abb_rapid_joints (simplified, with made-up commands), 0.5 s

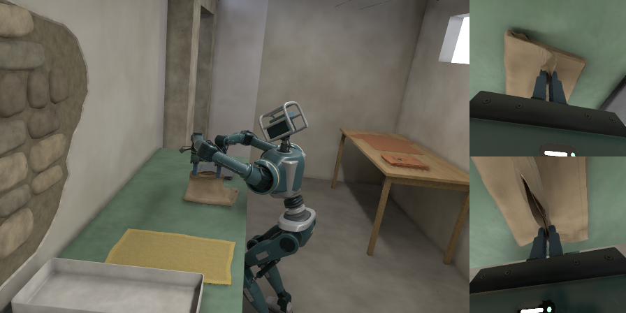R joints 102 -6 -83 85 -78 96 -113, 355 124 131, -1 1 -100, 42 -91 -2, 7. L joints 121 37 -114 94 -66 87 76, 476 189 133, -1 3 -100, 43 -90 -3, 7. Torso joints 258. Base. Camera -551 1750 866, 43 -85 -31, -87 -47 10
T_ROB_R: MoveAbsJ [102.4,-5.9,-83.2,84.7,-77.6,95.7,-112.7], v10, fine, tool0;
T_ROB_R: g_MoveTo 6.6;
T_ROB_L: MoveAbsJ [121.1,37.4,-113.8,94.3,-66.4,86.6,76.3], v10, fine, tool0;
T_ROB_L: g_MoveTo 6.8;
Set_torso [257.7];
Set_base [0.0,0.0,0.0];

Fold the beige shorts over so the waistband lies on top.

T_ROB_R: MoveAbsJ [96.4,3.7,-81.1,92.1,-78.5,88.8,-115.0], v80, fine, tool0;
T_ROB_R: g_MoveTo 4.1;
T_ROB_L: MoveAbsJ [118.5,26.9,-115.7,86.7,-66.5,91.6,77.6], v100, fine, tool0;
T_ROB_L: g_MoveTo 7.2;
Set_base [0.1,0.1,0.0];
